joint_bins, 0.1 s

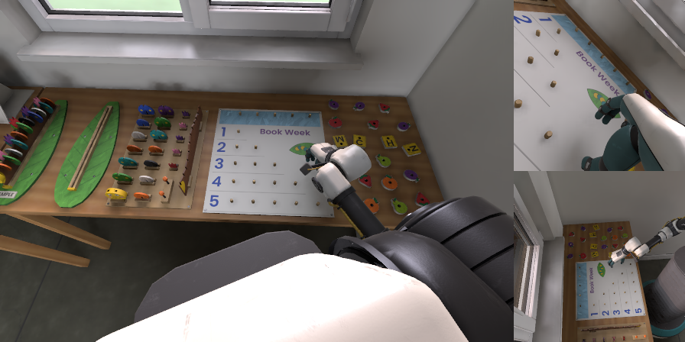R joints -19 25 114 10 -58 24, 356 -346 816, 0 0 -100, 98 -18 0, 60, tips 15 9 124, 24 85 125, 6 85 125, -10 40 66, -22 39 60. Torso joints 412. Base. Camera 55 -27 1497, 46 -18 -87, -36 -93 0

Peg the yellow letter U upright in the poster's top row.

121 143 124 130 137 145 162 128 128 128 128 128 128 128 128 128 128 128 128 128 128 128 128 128 128 128
